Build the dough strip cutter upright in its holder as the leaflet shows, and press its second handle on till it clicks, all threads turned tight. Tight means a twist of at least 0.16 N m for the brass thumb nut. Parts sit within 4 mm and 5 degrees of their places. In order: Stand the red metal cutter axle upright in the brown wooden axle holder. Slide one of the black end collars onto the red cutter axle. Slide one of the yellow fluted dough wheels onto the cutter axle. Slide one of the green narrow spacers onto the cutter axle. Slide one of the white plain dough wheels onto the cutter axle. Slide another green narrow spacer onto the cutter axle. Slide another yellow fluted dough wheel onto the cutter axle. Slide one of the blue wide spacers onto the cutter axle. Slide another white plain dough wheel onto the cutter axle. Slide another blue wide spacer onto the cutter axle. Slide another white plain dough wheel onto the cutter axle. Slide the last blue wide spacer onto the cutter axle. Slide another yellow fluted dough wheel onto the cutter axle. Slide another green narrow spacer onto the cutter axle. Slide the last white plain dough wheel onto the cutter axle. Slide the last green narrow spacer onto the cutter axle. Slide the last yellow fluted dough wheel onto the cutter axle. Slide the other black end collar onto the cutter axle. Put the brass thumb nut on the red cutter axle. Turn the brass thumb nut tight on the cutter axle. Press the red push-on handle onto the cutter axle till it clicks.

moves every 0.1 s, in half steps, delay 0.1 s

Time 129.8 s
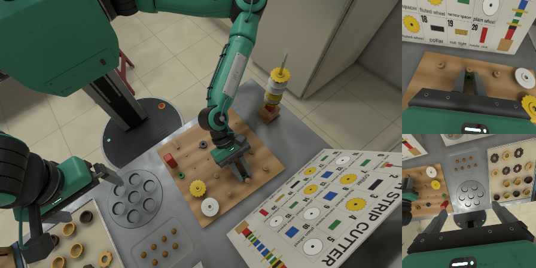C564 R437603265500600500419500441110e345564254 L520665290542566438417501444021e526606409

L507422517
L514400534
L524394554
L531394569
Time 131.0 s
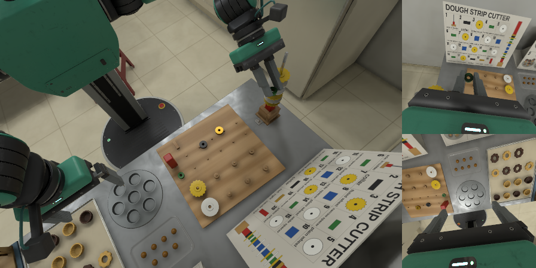C564 R437603265500600500419500441110e345564254 L537602329542566438417500444020e524583452

L536432582
L536466582499500498500
L523498557
L510518528
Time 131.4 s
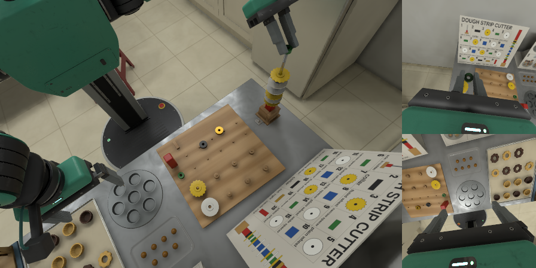C564 R437603265500600500419500441110e345564254 L545590347542566437417500445020e518584466

L502516506
hold
hold
L497498502
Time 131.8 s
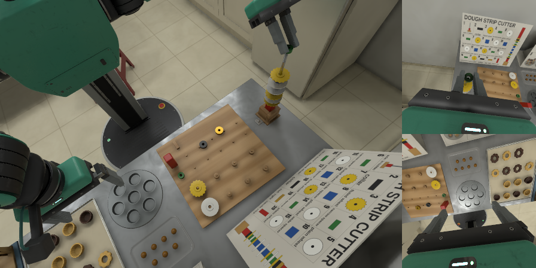C564 R437604264500600500419500441110e345564254 L546593348542566438417500445020e516586470

hold
hold
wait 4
L496500498501500502500
L496502498
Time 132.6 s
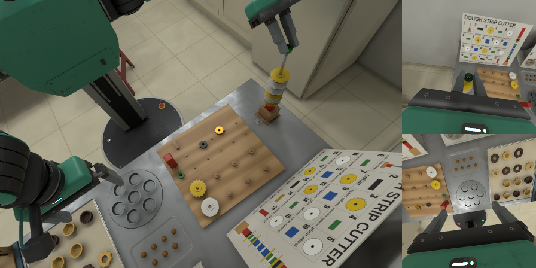C564 R437603265500600500419500441110e345564254 L546593348542566438417500445020e516586470

L497506500
L498508501
L498506501
hold
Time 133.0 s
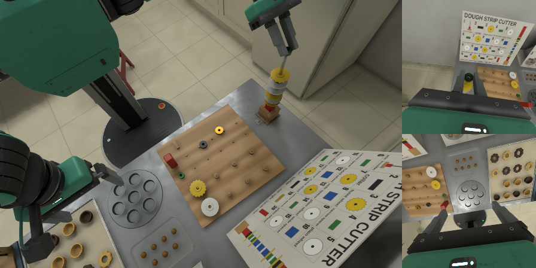C564 R437603265500600500419500441110e345564254 L546595348541567438417500445020e516586470

L496498501
hold
hold
L497516500
L497538500
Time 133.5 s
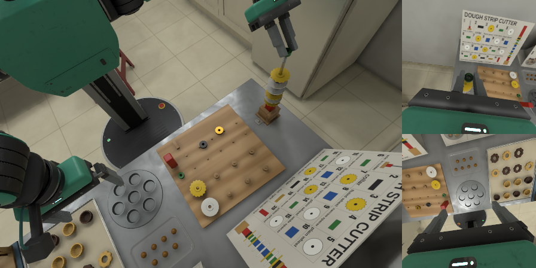C564 R437603265500600500419500441110e345564254 L546596348541567438417500445020e516586470

L498558501
L497568502
L496554501
L496532501
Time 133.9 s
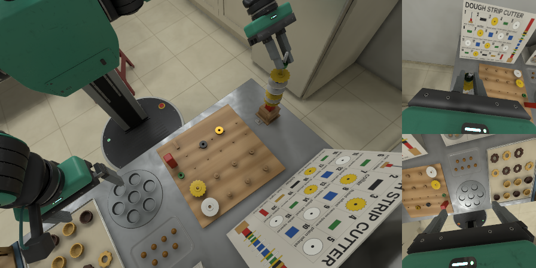C564 R437603265500600500419500441110e345564254 L546608348541567438417500445020e515588473

L496516501
L498504501502500499511
L498500501
hold
